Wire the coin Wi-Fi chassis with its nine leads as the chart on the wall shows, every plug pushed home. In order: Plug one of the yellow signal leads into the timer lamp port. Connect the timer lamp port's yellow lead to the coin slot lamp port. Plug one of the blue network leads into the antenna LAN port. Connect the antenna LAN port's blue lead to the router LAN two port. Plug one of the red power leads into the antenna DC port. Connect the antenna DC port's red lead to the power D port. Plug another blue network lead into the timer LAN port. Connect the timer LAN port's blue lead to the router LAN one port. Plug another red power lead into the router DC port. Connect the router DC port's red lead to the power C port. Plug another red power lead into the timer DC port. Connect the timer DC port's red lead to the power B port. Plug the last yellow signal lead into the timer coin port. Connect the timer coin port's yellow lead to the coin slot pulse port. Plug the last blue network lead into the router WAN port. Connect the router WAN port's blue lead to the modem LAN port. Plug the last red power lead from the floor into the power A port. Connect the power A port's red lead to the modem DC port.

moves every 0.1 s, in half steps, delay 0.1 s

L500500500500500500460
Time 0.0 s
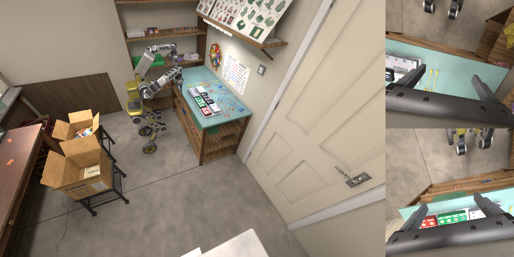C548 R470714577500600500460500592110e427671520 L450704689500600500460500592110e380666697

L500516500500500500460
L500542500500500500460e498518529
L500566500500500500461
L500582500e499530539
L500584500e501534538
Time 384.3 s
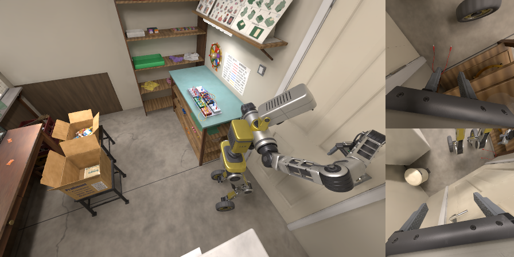C548 R700678350500600500493500600110e641634310 L634876507500600500406500535040e631747505

R500540500e500540500 L500540500e501540502
R500540500e500540500 L498540501e500540500
R500538500e501538502 L500538500e499538503
R500538500e501538502 L500538500e500538504
R500534500e501538502 L500536500e497536510
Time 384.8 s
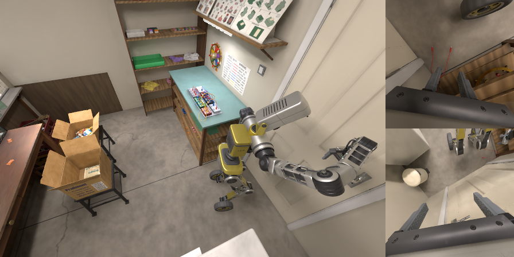C548 R700690350500600500493500600110e641647310 L634888507500600500406500535040e631761506

R500526500e500536504 L502526499e496528523
R500514500e499522503 L501514502e496514518
Le500504504
hold
L499500498
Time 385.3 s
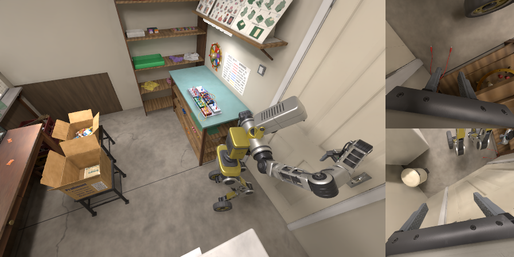C548 R700694350500600500493500600110e641652310 L634891507500600500407500536040e630764509

hold
hold
L498496501498492501500
L494490500493480503500
L494488500490474502500
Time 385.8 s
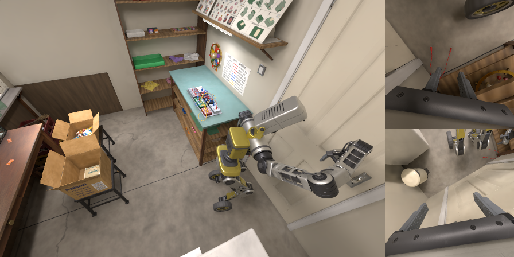C548 R700694350500600500493500600110e641652310 L634890507499600497404500529040e631763510

L495488498490478502500
L495492498493486503500
hold
L500500500500498500500
hold
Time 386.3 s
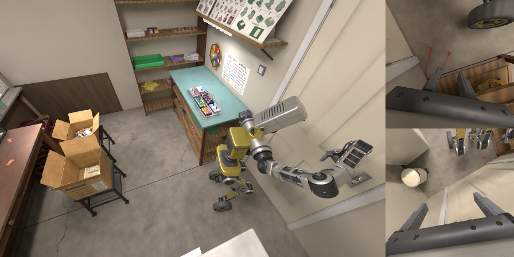C548 R700694350500600500493500600110e641652310 L633889507499600492402500517040e633762512

hold
hold
R500502500 L502502499
R500508500e500508500 L502508499e499508498
R500518500e500518500 L500516500e498516501
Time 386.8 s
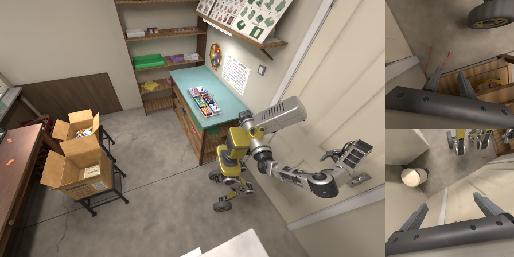C548 R700694350500600500493500600110e641652310 L633889507499600492401500517040e633762512

R500526500e500526500 L498526501e499526503
R500532500e501532502 L500532500e499532503
R500538500e500538500 L500540500e501540497
R500544500e501542497 L501546502e503546490
R500552500e501544497 L502552499e507552478
